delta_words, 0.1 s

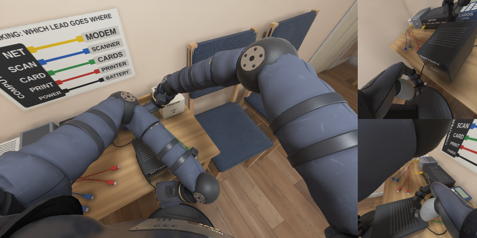R -139 518 298, -5 85 -53, -99 0 10, 20, tips 15 29 124, 24 64 125, 7 65 126, -10 40 66, -21 39 60. L -39 614 118, -1 99 14, 100 0 7, 7, tips 13 -36 124, 23 -57 125, 7 -59 125, -10 -43 56, -22 -42 51. Base. Head 9 54. Camera 686, 0 81 58, 100 0 0

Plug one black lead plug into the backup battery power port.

R right 0 open 1t500500500i499500501m501500500r500500500l500500500 L right 0 tipaway 0 close 7t504477491i498512495m498512495r500500500l501501500 B500500500 E500500
